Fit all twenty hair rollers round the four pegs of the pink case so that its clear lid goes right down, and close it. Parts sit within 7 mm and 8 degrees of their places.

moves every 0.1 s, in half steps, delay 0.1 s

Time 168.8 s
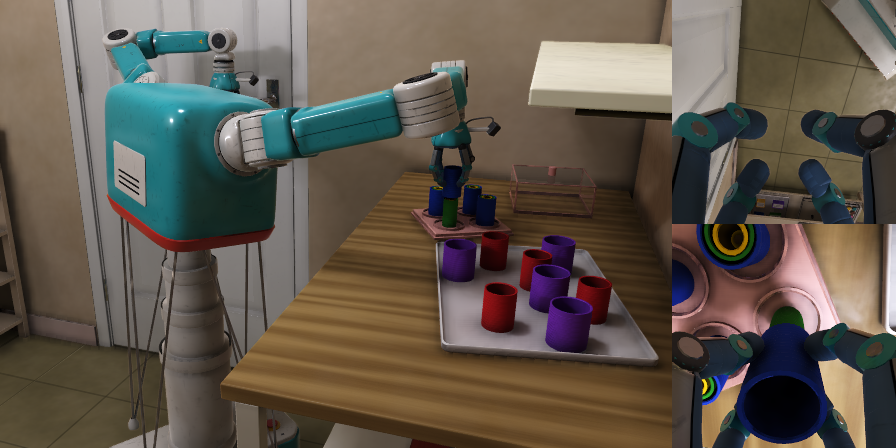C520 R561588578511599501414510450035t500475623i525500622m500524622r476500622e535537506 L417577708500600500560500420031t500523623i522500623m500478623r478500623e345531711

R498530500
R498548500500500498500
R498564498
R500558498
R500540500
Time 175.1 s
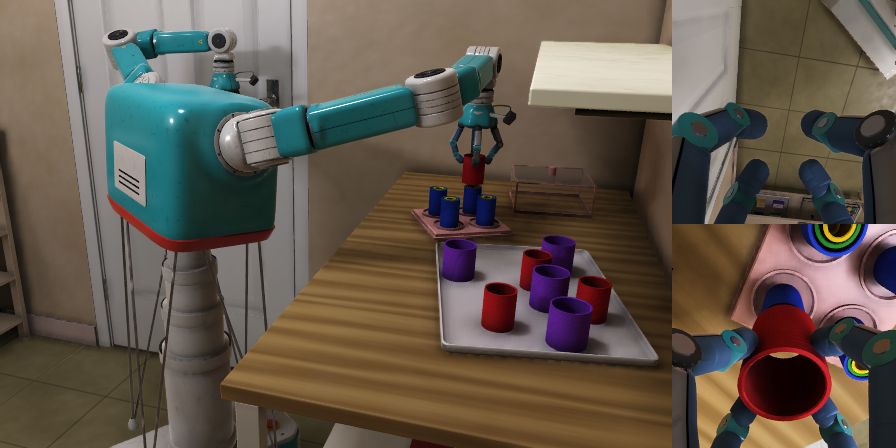C520 R577582602500600500401500513044t500471622i529500622m500529622r472500622e542539538 L417577708500600500560500420031t500523623i522500623m500478623r478500623e345531711

R500498498t500504499i494500499m500494499r507500498
R500502498t500503499i495500499m500496499r505500499
R500506496500500498500t500502499i496500499m500497499r504500499
R500506496t500501499i498500499m500498499r502500499
R500508498m500499499
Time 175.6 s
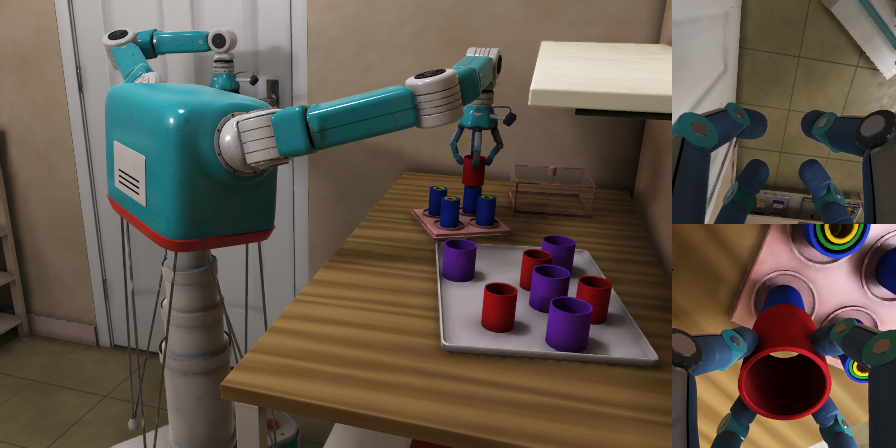C520 R577583602500600500401500513045t500471623i529500623m500529623r472500623e543539537 L417577708500600500560500420031t500523623i522500623m500478623r478500623e345531711

R500516500t500502499i496500498m500497499r504500498
R498530500t500506498i491500497m500492497r509500497
R498550498t500510497i485500495m500486495r515500495
R500564498t500513496i481500493m500482494r519500493
R502556498
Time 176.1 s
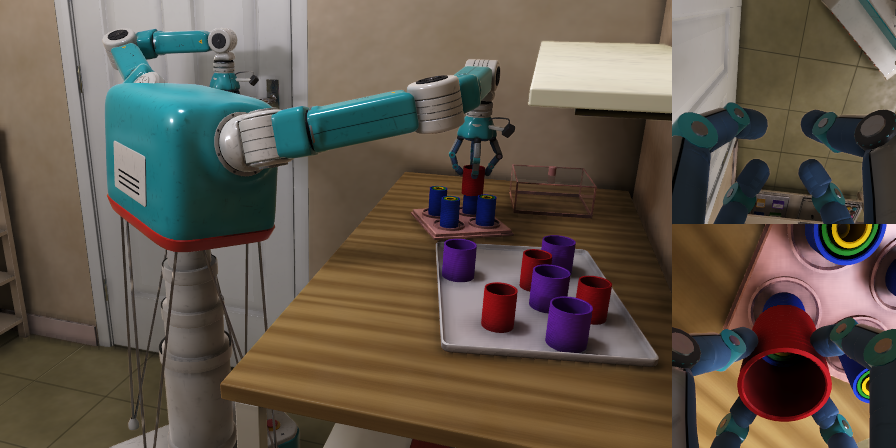C520 R577591602501600500401501513044t500471622i529500622m500529622r472500622e543542536 L417577708500600500560500420031t500523623i522500623m500478623r478500623e345531711

R500540500t500511496i483500494m500484495r517500494
R498520500t500509497i486500495m500486496r515500495
Rt500508497i488500496m500489496r512500496
Rt500506498i489500497m500490497r511500497
Ri490500497m500491497r510500497
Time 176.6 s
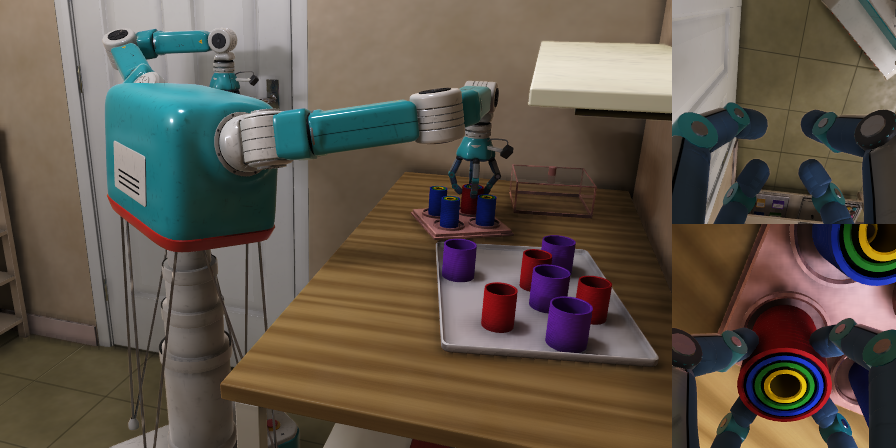C520 R577601602501600500401501513043t500472622i529500622m500528622r472500622e544546536 L417577708500600500560500420031t500523623i522500623m500478623r478500623e345531711

Rt500504499i493500498m500494498r507500498
Rt500502499i497500499m500498499r503500499
R500496498t500499500i501500500m500501500r499500500
R500492498t500498500i502500500m500502500r498500500
R498488498t500497500i503500500m500503500r497500500
R498478500t500496500i504500500m500504500r496500500
R498470496t500495500i504500500m500505500r495500500
R502466476500496500500i504500501m500504501r495500501e496478484
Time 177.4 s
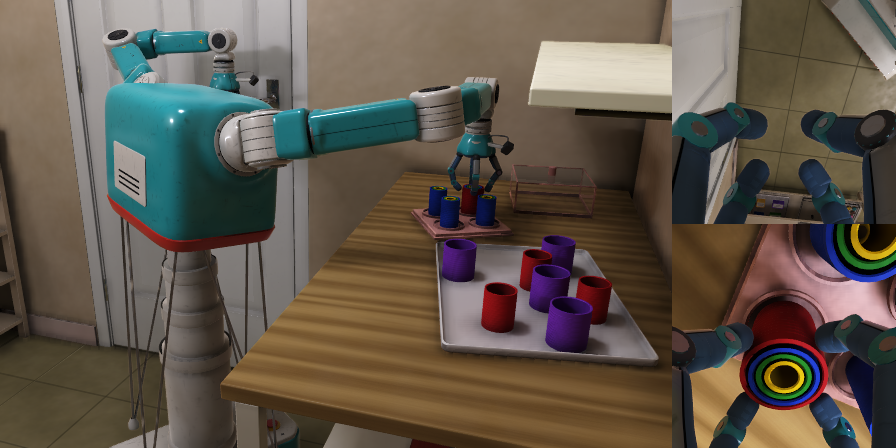C520 R577599601501600500401501513051t500468622i532500622m500532622r468500623e544545536 L417577708500600500560500420031t500523623i522500623m500478623r478500623e345531711

R503468452500488500500t500497501m500503501
R503480426500482500500
R505494408500476500500i501500500r499500500
R508502398500474500500
R508504396500474500500
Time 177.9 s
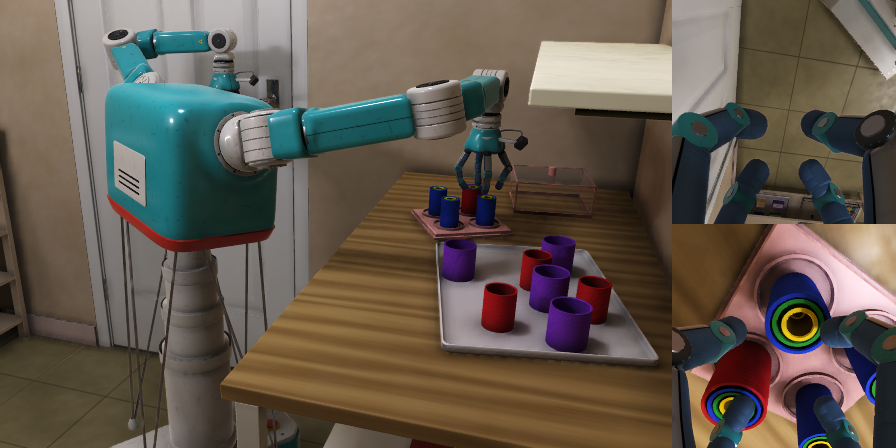C520 R578593587501600500400501500059t500463623i536500623m500536623r464500624e542542523 L417577708500600500560500420031t500523623i522500623m500478623r478500623e345531711

R506502396500474502500
R506502396500474502500
R506504396500476500500
R508504396500476500500
R508502398500474500500
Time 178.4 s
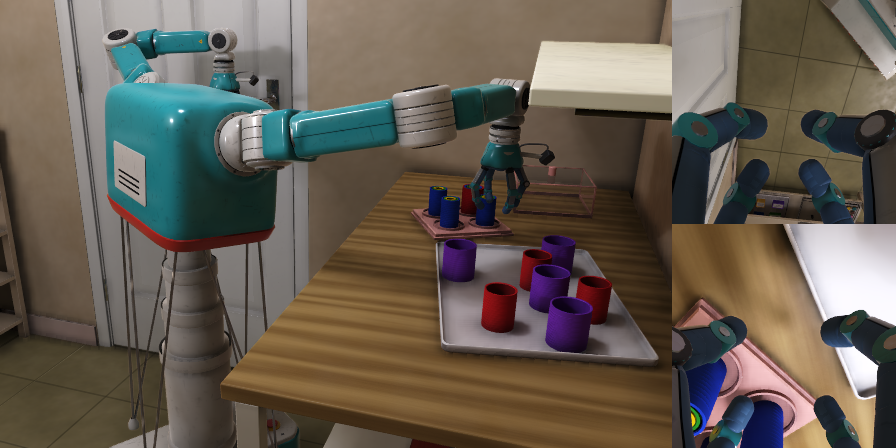C520 R582595556501600500403501474060t500463623i536500623m500536623r464500623e534541502 L417577708500600500560500420031t500523623i522500623m500478623r478500623e345531711

R508502398500474500500
R506504396500474500500
R506504396500474500500
R508502396500474500500
R508502398500476500500
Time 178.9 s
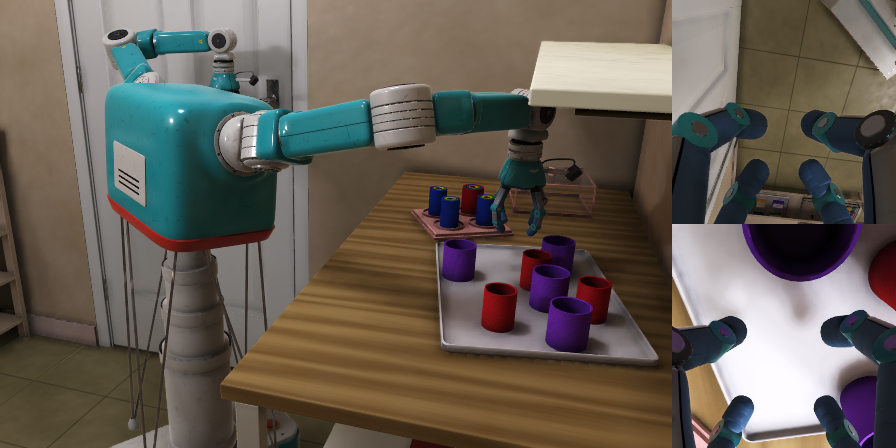C520 R585596528500600501412501452060t500463623i536500623m500536623r463500623e524539489 L417577708500600500560500420031t500523623i522500623m500478623r478500623e345531711

R507502408500474500500
R507502420500474500500
R505502440500478500500
R503500460500484500500
R500498482
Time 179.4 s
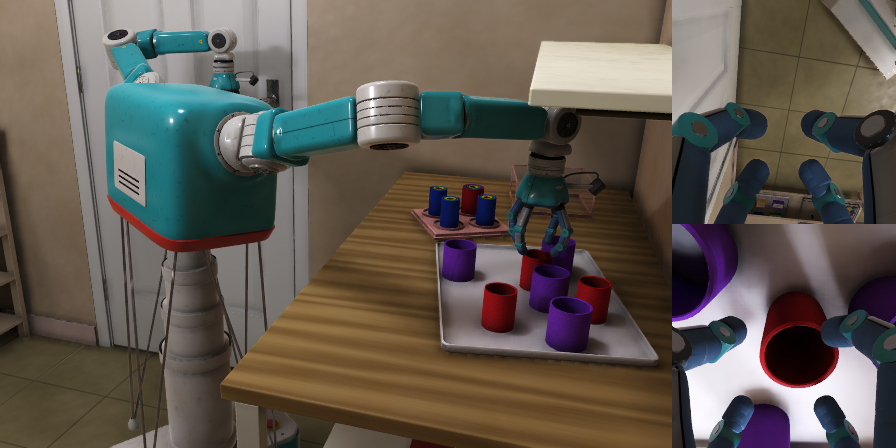C520 R587598506500600501425500434060t500463623i536500623m500536623r464500623e518538483 L417577708500600500560500420031t500523623i522500623m500478623r478500623e345531711

R500498494
hold
hold
R500516500t500505500i496500500m500496500r505500500
R500532500t500506500i495500500m500495500
R502530500t500506500m500495500r505500500
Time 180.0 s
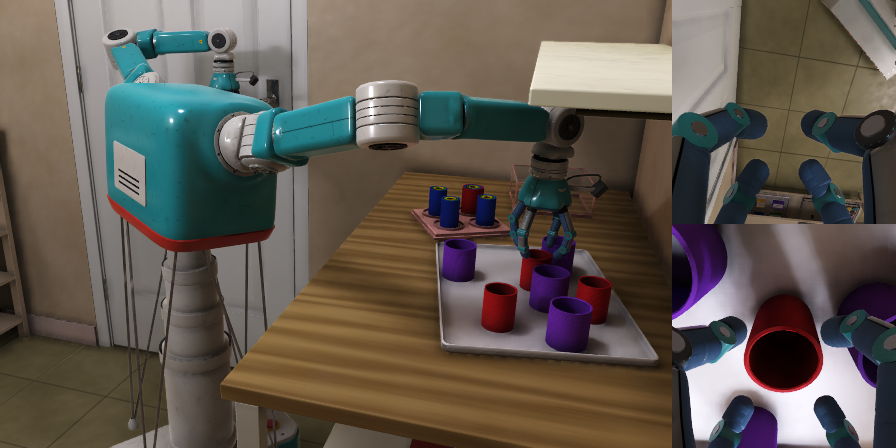C520 R587598505500600501426500433059t500463623i536500623m500536623r464500623e518538483 L417577708500600500560500420031t500523623i522500623m500478623r478500623e345531711

R500516500t500501500i499500500m500499500r502500500
Rt500506498i493500498m500492498r508500498
R500494500t500501500i498500500m500498500r502500500
R500480500t500505499i494500499m500494499r507500499
R500466500t500509497i489500497m500489496r511500496
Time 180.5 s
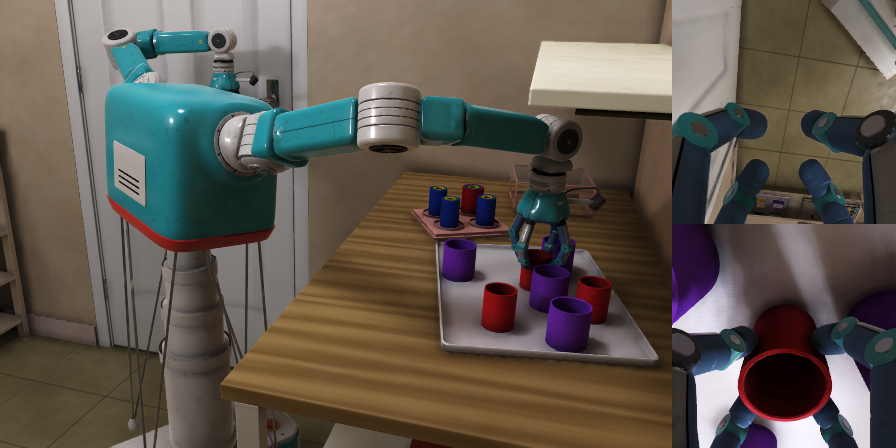C520 R587604505500600501426500433046t500471623i530500622m500530623r471500623e518539483 L417577708500600500560500420031t500523623i522500623m500478623r478500623e345531711

R498454498t500510497i487500496m500487496r513500496
R496450504t500506498i492500497m500491497r508500497
R490462524t500504499i495500499m500494499r505500499
R485480548t500503499i497500499m500496499r503500499
R477492572t500502499i498500499m500498499r502500499
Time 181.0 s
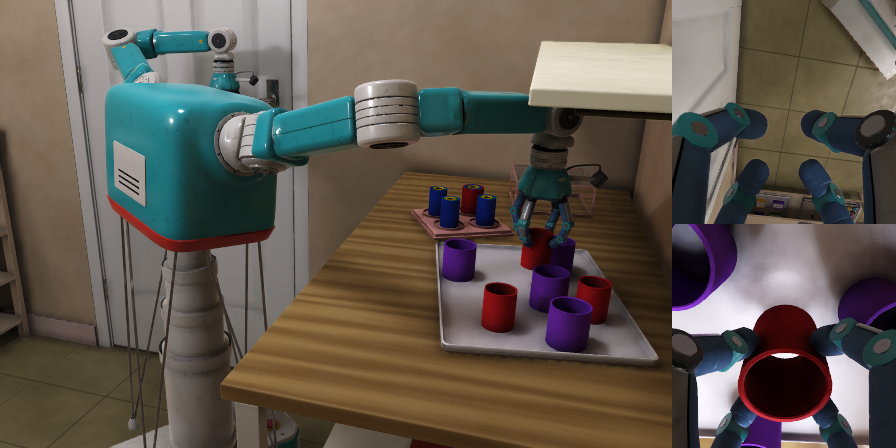C520 R586593507500600501426500433044t500472623i529500622m500529623r472500623e517537483 L417577708500600500560500420031t500523623i522500623m500478623r478500623e345531711

R471496592t500501500i499500500r501500500
R468496605m500499500
R466496607t500504499i495500499m500494499r505500499e524500524
R466496605t500505498i493500498m500493498r507500498
R468490601500500500500t500504499i495500499m500495499r505500499
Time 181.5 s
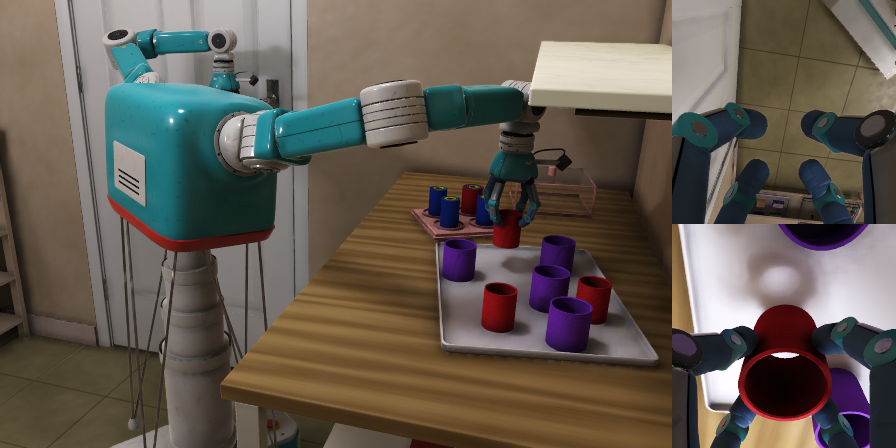C520 R579593529500600501426501433046t500471623i530500623m500530623r471500623e521538486 L417577708500600500560500420031t500523623i522500623m500478623r478500623e345531711

R467470585t500502499i497500499m500497499r503500499
R467448571i498500499m500498499r502500499
R467444571t500501500i499500500m500498500r501500500
R469458579t500502499i497500499m500497499r503500499
R471478592t500505499i493500498m500492498r507500498
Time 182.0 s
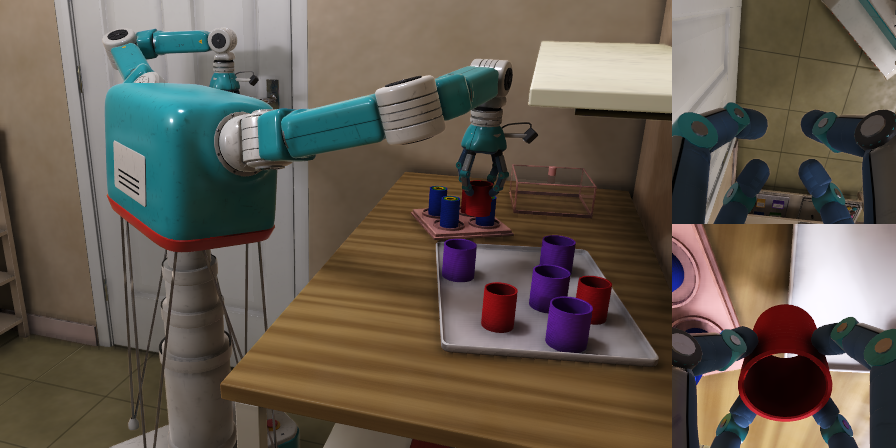C520 R569584555500600501426501433045t500471623i530500622m500530623r471500623e528537495 L417577708500600500560500420031t500523623i522500623m500478623r478500623e345531711

R472490602e541500569
R472496606t500506499i492500498r507500498e539498577
R472498606500500500500t500505498i494500498m500493498e535498581
R474502600t500503499i496500499m500495499r504500499
R477504588t500502499i497500499m500497499r503500499
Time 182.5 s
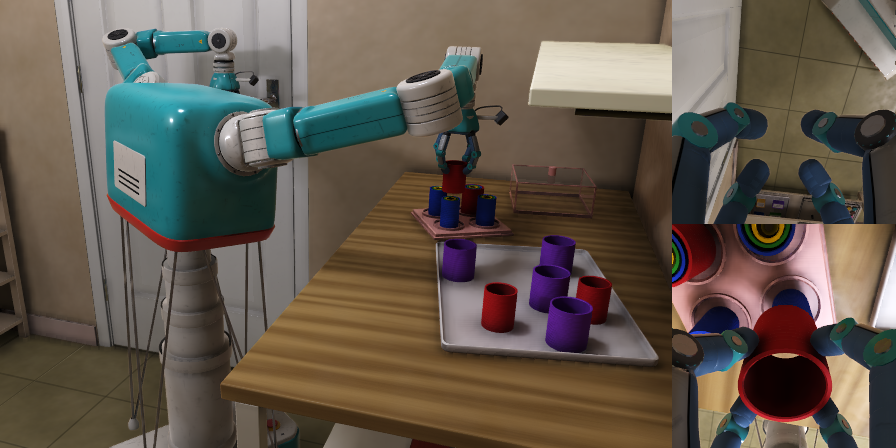C520 R561581582500600500426500433044t500472623i529500622m500529623r472500623e538537513 L417577708500600500560500420031t500523623i522500623m500478623r478500623e345531711

R483506564i498500500m500498500r502500500
R487504542m500497499r502500499
R492502520t500504499i495500499m500495499r505500499
Rm500494498
R500498498
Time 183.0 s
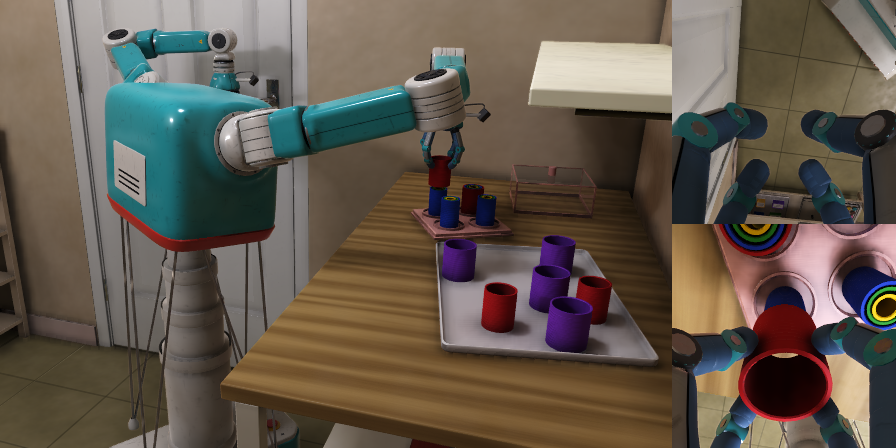C520 R557583598500600501426500433045t500471623i530500623m500530623r471500623e541538527 L417577708500600500560500420031t500523623i522500623m500478623r478500623e345530711

Rt500503499m500495499
Ri496500499m500496499r503500499
Rt500502499i497500499m500497499
R498500498r502500499
R498506498r503500499
R498516498t500505499i494500498m500493498r506500498
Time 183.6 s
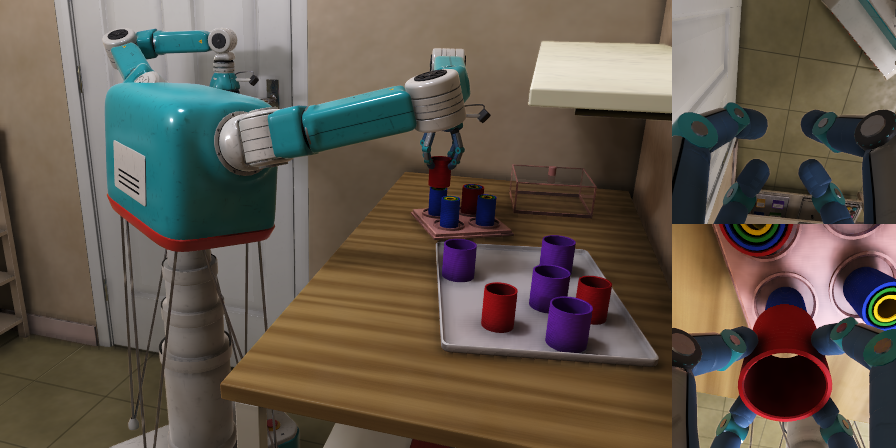C520 R557583598500600501426500433045t500471623i530500623m500530623r471500623e541538526 L417577708500600500560500420031t500523623i522500623m500478623r478500623e345530711

R498524500t500507498i490500497m500490497r510500497
R500538500t500508498i489500497m500488497r511500497
R500558500t500507498i490500497m500489497r510500497
R500564498t500506499i492500498m500491498r508500498
R500550500t500504499i494500498m500494498r506500498
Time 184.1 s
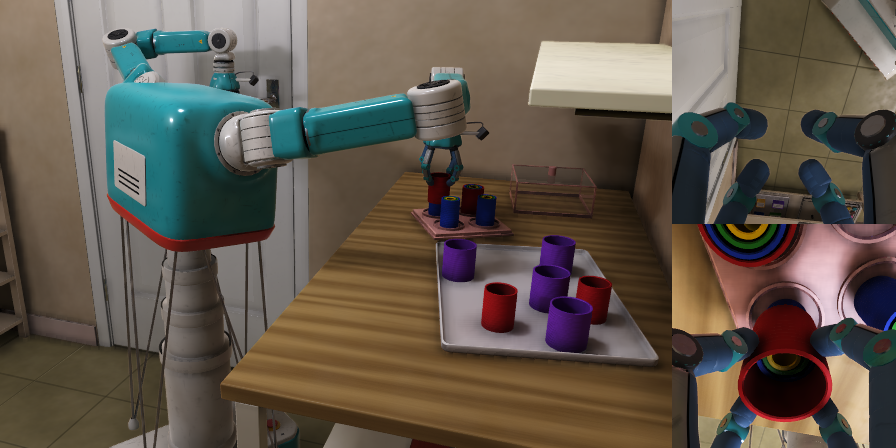C520 R557595598500600501426500433043t500472623i529500622m500529623r472500622e542542526 L417577708500600500560500420031t500523623i522500623m500478623r478500623e345530711

R500528500t500503499i496500499m500495499r504500499
R498510500t500502499i497500499m500497499r503500499
R498500498498500498500i498500500m500498500r501500500
Rt500501500i499500500
R500498500500500500500t500503499i496500499m500496499r504500499
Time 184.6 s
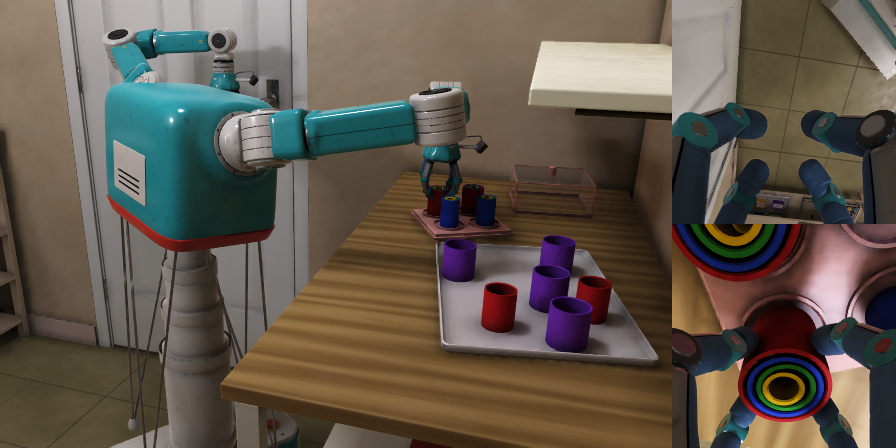C520 R557601598500600500426500433045t500471623i530500623m500530623r471500623e543545526 L417577708500600500560500420031t500523623i522500623m500478623r478500623e345530711

Rt500502499i498500499m500497499r502500499
Rt500501500i499500500m500499500r501500500
R498494498t500498500i502500500m500502500r498500500
R498492498t500497500i503500500m500503500r497500500
R500484498t500496500i504500500m500504500r496500500
R500472500t500495500i504500500m500505500r494500500
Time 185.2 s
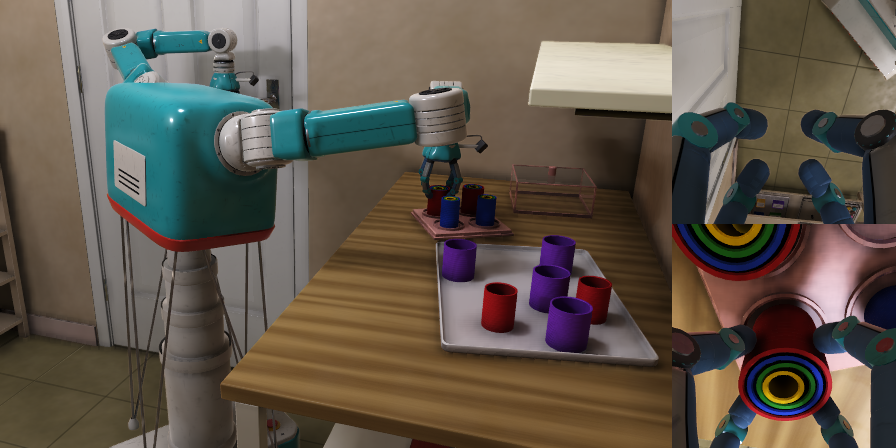C520 R557600598500600500426500433048t500469623i531500623m500531623r470500623e543545526 L417577708500600500560500420031t500523623i522500623m500478623r478500623e345530711

R504462486t500496500i504500500
R509458464500504498500t500497500m500503500
R519468438500508498500
R527484414500512498500
R532498399498514496500e471490422
